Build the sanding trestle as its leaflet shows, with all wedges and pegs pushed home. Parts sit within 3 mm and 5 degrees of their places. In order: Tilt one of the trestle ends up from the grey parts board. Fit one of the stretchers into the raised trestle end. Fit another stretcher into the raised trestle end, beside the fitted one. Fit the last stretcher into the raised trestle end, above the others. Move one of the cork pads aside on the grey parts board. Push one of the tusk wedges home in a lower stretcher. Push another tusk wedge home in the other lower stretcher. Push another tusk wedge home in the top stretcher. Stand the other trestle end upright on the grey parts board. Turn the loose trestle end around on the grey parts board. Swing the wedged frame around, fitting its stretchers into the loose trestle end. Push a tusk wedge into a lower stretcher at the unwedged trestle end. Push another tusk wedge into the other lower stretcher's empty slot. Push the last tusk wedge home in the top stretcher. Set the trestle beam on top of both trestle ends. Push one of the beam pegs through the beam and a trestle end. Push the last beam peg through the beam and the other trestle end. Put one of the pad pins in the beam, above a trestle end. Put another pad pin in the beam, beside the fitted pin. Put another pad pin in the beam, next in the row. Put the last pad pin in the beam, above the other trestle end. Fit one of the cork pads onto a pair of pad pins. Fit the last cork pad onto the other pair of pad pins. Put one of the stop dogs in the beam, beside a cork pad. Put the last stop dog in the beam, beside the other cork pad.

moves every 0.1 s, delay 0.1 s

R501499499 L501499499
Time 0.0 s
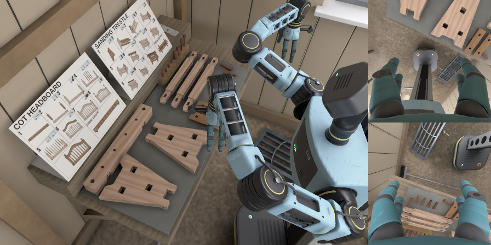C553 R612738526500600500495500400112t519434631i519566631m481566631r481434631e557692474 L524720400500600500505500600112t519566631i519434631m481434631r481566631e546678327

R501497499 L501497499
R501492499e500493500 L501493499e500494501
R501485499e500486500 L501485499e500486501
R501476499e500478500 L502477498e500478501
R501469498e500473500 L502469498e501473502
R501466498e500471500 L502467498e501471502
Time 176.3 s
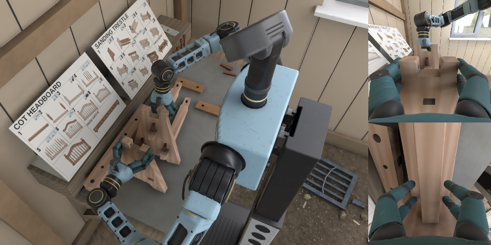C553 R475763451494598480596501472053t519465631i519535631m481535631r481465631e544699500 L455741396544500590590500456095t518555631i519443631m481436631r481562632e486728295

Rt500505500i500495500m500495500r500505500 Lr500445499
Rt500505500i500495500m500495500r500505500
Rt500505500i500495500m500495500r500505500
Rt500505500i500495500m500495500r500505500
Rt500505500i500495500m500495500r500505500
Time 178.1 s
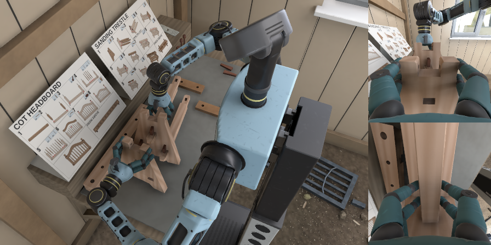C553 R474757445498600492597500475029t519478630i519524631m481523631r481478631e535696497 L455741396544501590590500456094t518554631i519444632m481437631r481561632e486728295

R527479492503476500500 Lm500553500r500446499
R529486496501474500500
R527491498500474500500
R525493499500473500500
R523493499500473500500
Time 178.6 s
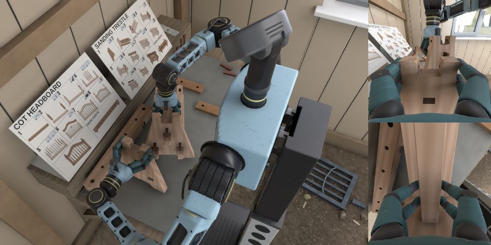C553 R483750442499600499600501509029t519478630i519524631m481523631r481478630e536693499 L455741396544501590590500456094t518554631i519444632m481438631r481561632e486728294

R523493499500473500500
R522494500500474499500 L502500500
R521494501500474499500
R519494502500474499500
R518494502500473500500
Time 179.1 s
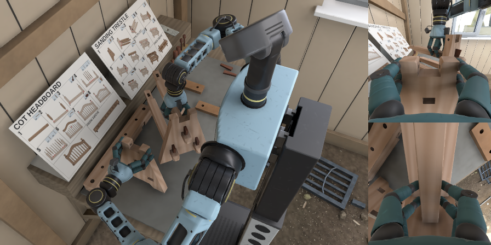C553 R491750442500600499592500540029t519478630i519524631m481523631r481478630e540692501 L455741396544501590590500456094t518554631i519444632m481438631r481561632e486728295

R516494503500473500500
R515495503500474500500
R514495503499474500500
R513495504500474500500
R512495504500474499500 Lm500552500r500447499
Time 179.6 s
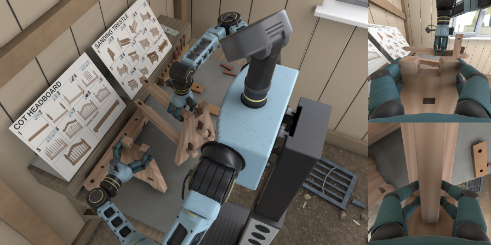C553 R497749443500600499569501572029t519478630i519524631m481523631r481478630e545691503 L455741396544501590590500456094t518554631i519444632m481438631r481561632e486728295

R511495505500474499500
R510495506500474499500
R509495506500473500500e510494504
R507495507500473500500e509495503
R506495507500473500500e508494503
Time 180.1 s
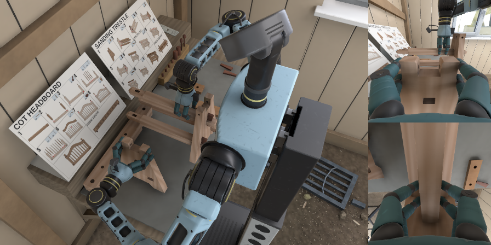C553 R501749445501600499539500592029t519478630i519524631m481523631r481478630e549689505 L455741396544501590590500456094t518554631i519444632m481438631r481561632e486728295

R504496508500474500500e508494503
R504496508500474500500e507494502 Lt501462498m500551501
R502496509500474500500e507495502
R501496509500474500500e507496502
R500496510500474500500e505495501
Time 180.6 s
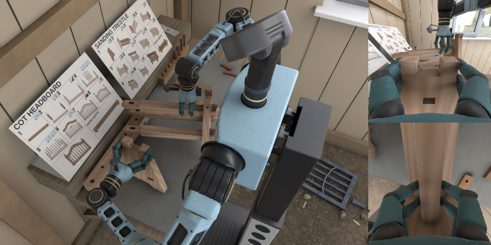C553 R502749449501600499504501600029t519478630i519524631m481523631r481478630e553688506 L455741396544501590590500456094t519554631i519444632m481438631r481561632e486728295

R499496510500474500500e505496501
R498496511500474500500t500530486i500455471r500543472e505496501
R497496512501474500500e504496501
R495497512501473500500e502495501
R494497512501473500500
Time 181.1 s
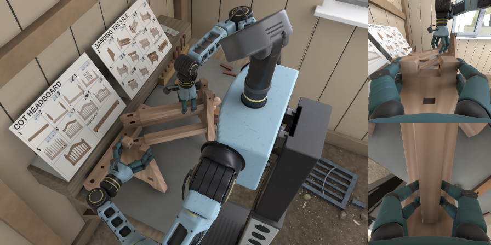C553 R501749453501600500473501596029t519478630i519524631m481523631r481478630e555687506 L455741396544501590590500456094t519554631i519444632m481438631r481561632e486728295

R493497513500473500500
R492497514500474500500
R491497514500474500500
R490497515500474500500
R488497515501474500500
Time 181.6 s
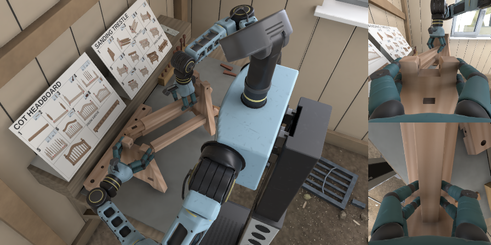C553 R498750458501600500440501580029t519478630i519524631m481523631r481478630e556686506 L455741396544501590590500456094t519554631i519444632m481438631r481561632e486728295

R486498516501474500500 Lt500462498i500558491m500550501r500448499
R484498517501474500500
R484499517500475500500
R486498514500479500500
R491497509500486500500
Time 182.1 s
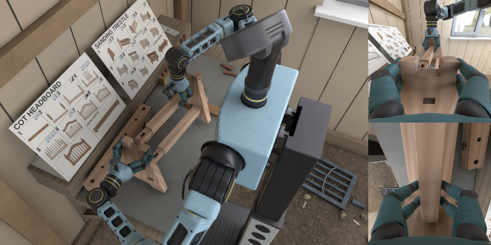C553 R491751465501600501415501552029t519478630i519524631m481523631r481478630e554686506 L455741396544501590590500456094t518554631i519444632m481438631r481561632e486728294

R496496504501492501500
R499495501
hold
hold
hold
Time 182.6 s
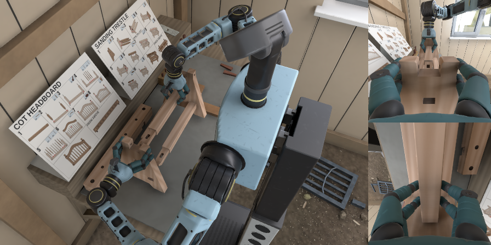C553 R489752467501600501410500543029t519478630i519524631m481523631r481478630e554686506 L455741396544501590590500456094t518554631i519444632m481438631r481561632e486728294

R499497494 L499501494504501498500
R497499490 L496502488507500497500m500549501
R496501485 L493503483509500496500
R495502483 L492503480510500495500
R495502483 L491504479511500495500
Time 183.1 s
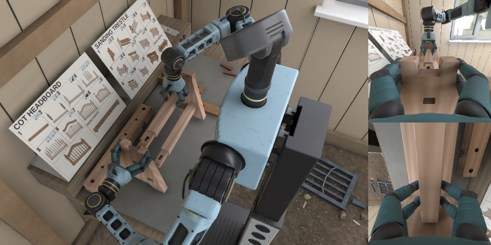C553 R488753465501600501410500544029t519478630i519524631m481523631r481478630e552686506 L454741393544495590590500456094t519554631i519444632m481438631r481561632e487729295

R494501483500500500500 L492505481511500495500e500505507
R495499485 L494505486e499504506
R495497486e486499496
R495496488e487499496
R495495488e487498496
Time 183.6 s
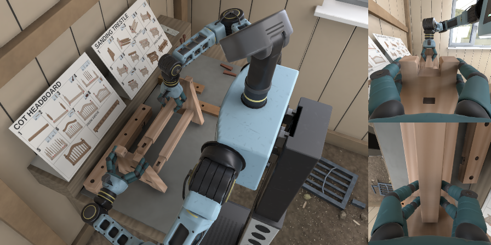C553 R486755459501600501410500544029t519478630i519524631m481523631r481478630e546688504 L451742387543485589590500456094t519554631i519444632m481437631r481560632e488730296

R495495489e488499496
R496496489e489500496
R497499492e491502496
R499502495e496504498 Lt500461498i500559491m500548502r500449500
R500504498e498502499
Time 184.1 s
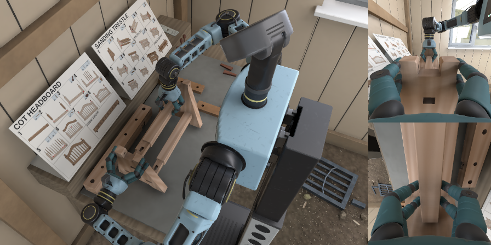C553 R484755455501600501410500544029t519478630i519524631m481523631r481478631e542688503 L451742387543484589590500456093t519554631i519444632m481438631r481561632e487730296

R501505500499500500500e499502499
R501506500e499502499
R501506500e499503499
Re499503499
R501501500501500500500
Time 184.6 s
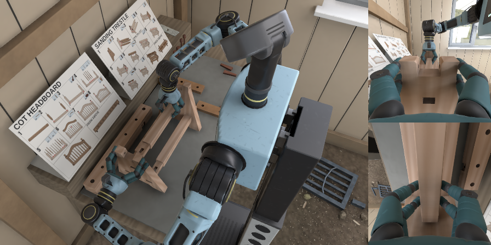C553 R484758455501600499410501544029t519478630i519523631m481523631r481478630e542690502 L451742387543484589590500456093t519553631i519444632m481437631r481560632e487730296

Rt499529487m500455471r500543471
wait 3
L502502501
R500499500 L504502506499500501500
R500499499 L507502511496500502500m500547502
L509501516494500503500
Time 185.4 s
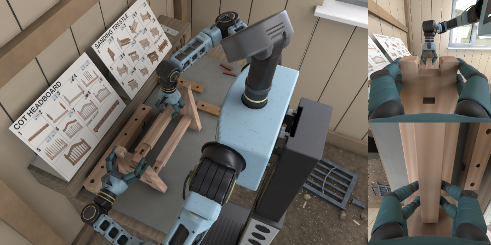C553 R484759454501600500410500544029t518478630i519523631m481523631r481478630e542690502 L451742387543485589590500456093t519553631i519444632m481437631r481560632e487730296

R500498498 L510501518492500504500
L510501518492500504500
R499499497 L510502517493500504500
L507502512495500503500
hold
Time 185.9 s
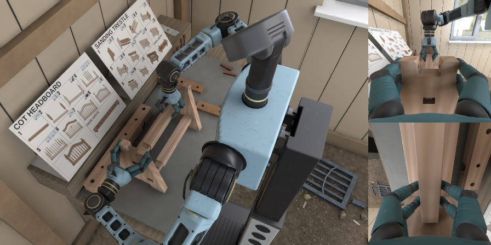C553 R484759454501600500410500544029t518478630i519523631m481523631r481478630e542690502 L454741394544497590590500456093t519553631i519444632m481437631r481560632e486728295

hold
hold
hold
hold
R499497495499500501500
R498495491
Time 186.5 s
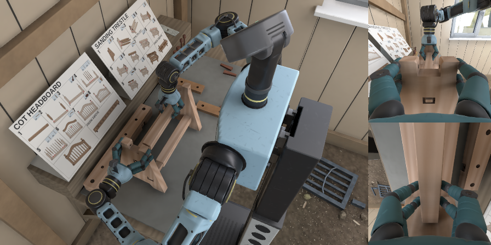C553 R484759454500600500410500544029t518478630i519523631m481523631r481478630e541690502 L455741395544500590590500456093t519553631i519444632m481437631r481560632e486728295

R495495484 Lm500546502r500450500
R492495478500500500500e480500491
R490495476e477501489
R489495476e477502488
R491495479e481501490
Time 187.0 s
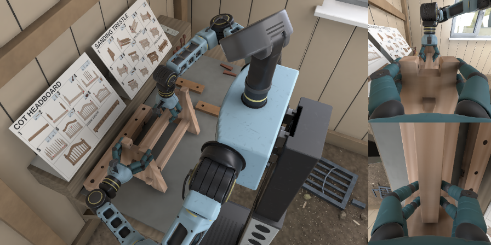C553 R481759447501600500410500544029t518478630i519523631m481523631r481478630e535691499 L455741395544500590590500456093t519553631i519444632m481437631r481560632e486728295

R493495483e484500491
R496495488e489498494
Re493498496
hold
hold
